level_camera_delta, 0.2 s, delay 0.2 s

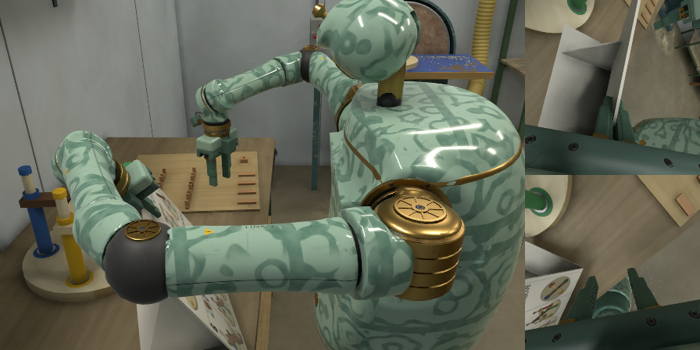R -120 558 1106, 0 100 -1, 54 1 84, 44. L -222 478 797, 32 79 52, 82 -51 25, 3. Base. Camera 769, -1 45 89, 100 2 0

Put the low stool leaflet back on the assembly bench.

R500500500500500500500 L511500524500528500497 B500500500
